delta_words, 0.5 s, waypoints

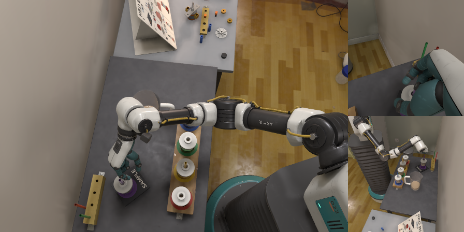R -136 1034 195, 33 86 -38, -76 0 -65, 15, tips 15 26 124, 15 68 126, 7 43 74, -10 40 66, -21 39 59. Base. Camera 1275, 0 93 36, 100 0 0

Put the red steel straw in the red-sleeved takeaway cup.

R left 128 down 29 near 42 cw 34t500501500i500500500m500500500r500500499l500500500 B500500500
